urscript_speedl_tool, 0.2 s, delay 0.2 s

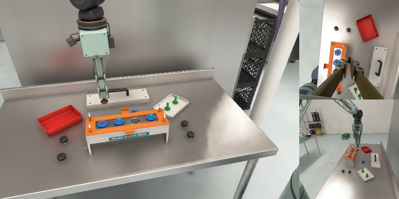R -170 452 700, 3 100 -1, -22 2 98, 10. Base. Camera 1505, 1 57 82, 100 -1 0

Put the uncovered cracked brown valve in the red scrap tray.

speedl(in_tool([0.195, 0.127, 0.062, 0.00, 0.00, 0.00]), a=5)
rq_move(255)
set_base([0.000, 0.000, 0.00])
